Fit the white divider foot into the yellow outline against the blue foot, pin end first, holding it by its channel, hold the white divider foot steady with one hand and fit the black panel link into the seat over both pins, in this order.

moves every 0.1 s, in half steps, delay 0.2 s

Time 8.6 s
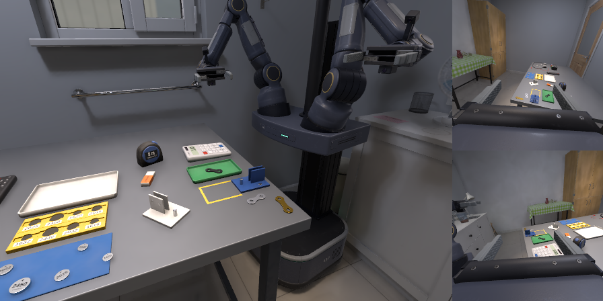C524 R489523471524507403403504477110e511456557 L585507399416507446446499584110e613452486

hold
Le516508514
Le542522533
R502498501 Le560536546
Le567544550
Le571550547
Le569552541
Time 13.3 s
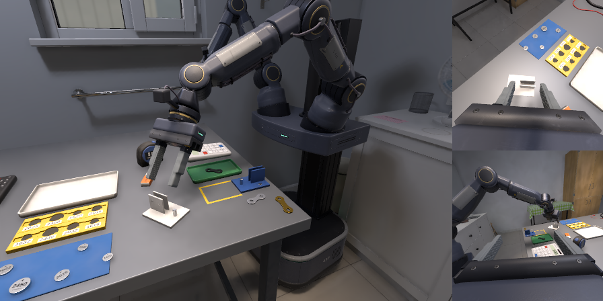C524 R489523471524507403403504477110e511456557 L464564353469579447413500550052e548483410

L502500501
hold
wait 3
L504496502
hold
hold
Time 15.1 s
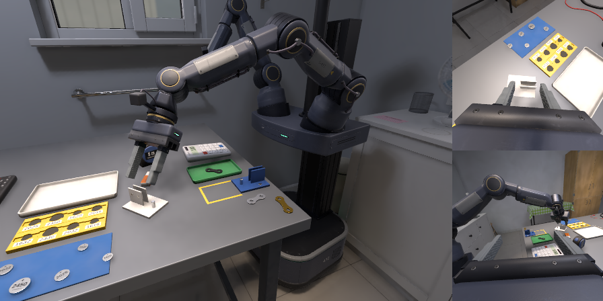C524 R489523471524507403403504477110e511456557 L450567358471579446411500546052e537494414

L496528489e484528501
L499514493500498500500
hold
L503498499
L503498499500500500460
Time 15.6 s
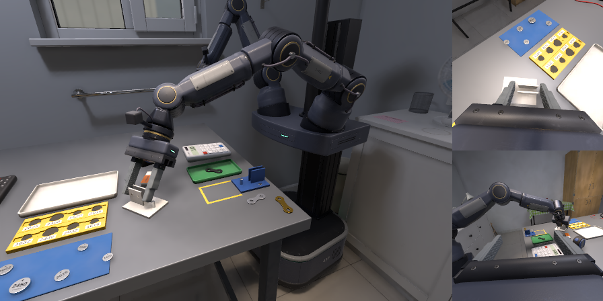C524 R489523471524507403403504477110e511456557 L448574355472579446411500546052e534501413

L502498501500500500460
L502498501500500500460
hold
hold
L502498501500500500460
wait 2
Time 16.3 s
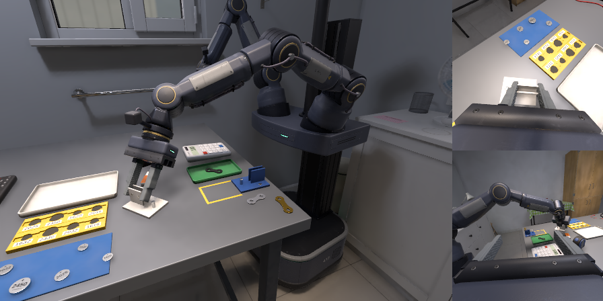C524 R489523471524507403403504477110e511456557 L448574355472579445411500546040e534501413

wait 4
L504478500500496500500
L510458502500488500500
L527452504499478502500
L549464510499468502500
L565480513498464499500
L571490514498464499500
L573496514500462500500
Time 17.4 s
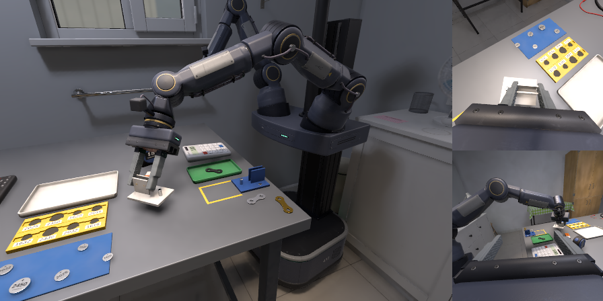C524 R489523471524507403403504477110e511456557 L453567356480579442405499532040e535495416

L573496514500462500500
L574496517501462498500
L574496517500462500500
L572498516500462500500
L570500515500464500500e504484515
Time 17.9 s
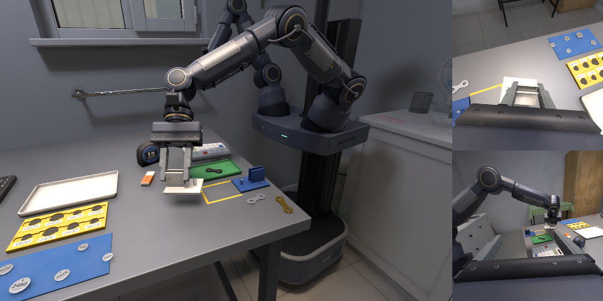C524 R489523471524507403403504476110e511456557 L472566360500579438400500499040e538486420

L559506515501468498500
L547514513501472498500
L531522510500478500500
L519524507498484499500
L511516505
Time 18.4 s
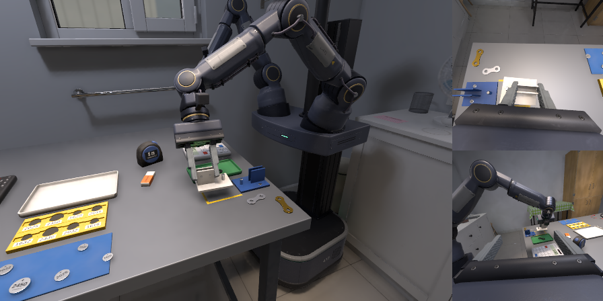C524 R489523471524507403403504477110e511456557 L487568363519579442405500469040e540482423

hold
hold
hold
hold
L505504503
L507510503502498501500
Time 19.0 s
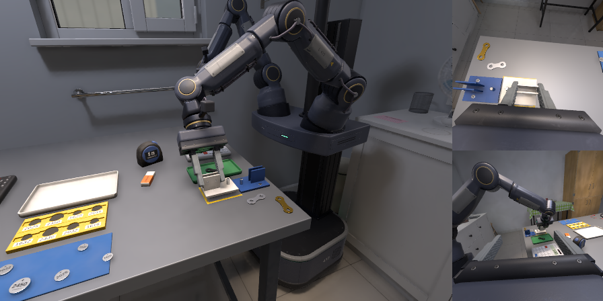C524 R489523471524507403403504477110e511456557 L490572364523579443407500463040e538484423

L509510504
L507506503
L507502503
L507500503
hold
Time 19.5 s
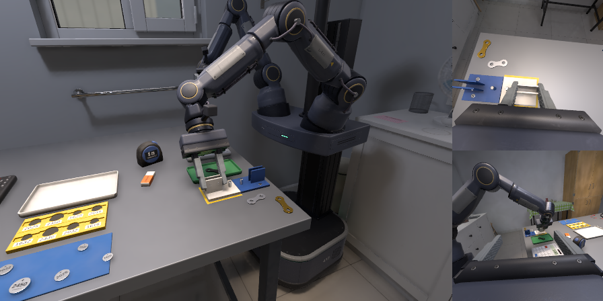C524 R489523471524507403403504477110e511456557 L491574365523579443408500462040e538484423

hold
L505500503501500498510
hold
hold
hold
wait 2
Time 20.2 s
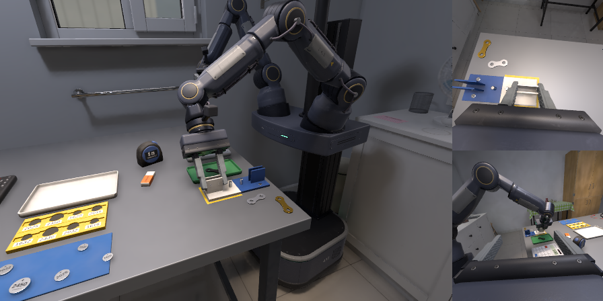C524 R489523471524507403403504477110e511456557 L491574365523579443407500462045e538484423

L500496500
L497480505500504500500
L492460512499508502500
L490448517499518502500
L491452518500528500500
L495468515500534500500
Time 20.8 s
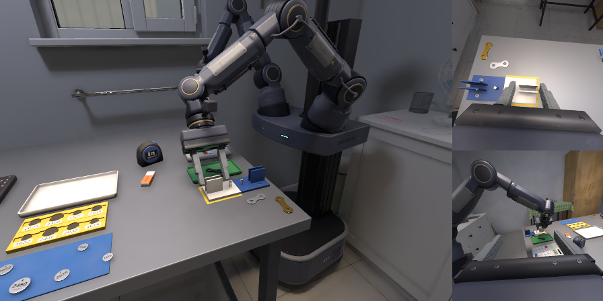C524 R489523471524507403403504477110e511456557 L491572366522579443407500464050e540481424

L498484513500538500500
L501494512500538500500
L501496512500538500500
L500498513500538500500
L500496513499538502500
